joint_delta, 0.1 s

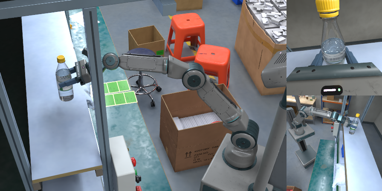R joints -10 38 22 50 26 25 139, 792 346 1432, 71 64 -27, 67 -74 0, 58. Torso joints 609. Camera -117 1248 2412, 37 -66 -65, -87 -49 0

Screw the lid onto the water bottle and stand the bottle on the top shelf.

R507497509516506488488495
